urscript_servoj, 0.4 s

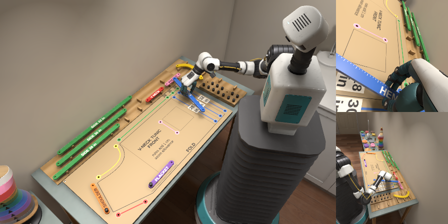R joints -5 41 115 57 -67 -24, 411 -313 67, 3 2 -100, 78 63 4, 19, tips 15 28 125, 24 62 125, 7 63 125, -10 42 56, -22 42 51. Torso joints 405. Base. Camera 338 890 1248, 10 -66 -75, -99 -16 0
servoj([-0.0846, 0.7174, 1.9997, 0.9964, -1.1688, -0.4259])
rq_move(204)
set_thumb([0.015, 0.028, 0.125])
set_index([0.024, 0.062, 0.125])
set_middle([0.007, 0.063, 0.125])
set_ring([-0.010, 0.042, 0.056])
set_little([-0.022, 0.042, 0.051])
set_torso([0.405])
set_base([0.000, 0.000, 0.0000])

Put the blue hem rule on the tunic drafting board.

servoj([-0.2350, 0.9127, 2.0789, 1.2820, -1.0889, -0.6721])
rq_move(243)
set_thumb([0.016, 0.044, 0.120])
set_index([0.023, 0.054, 0.123])
set_middle([0.006, 0.054, 0.122])
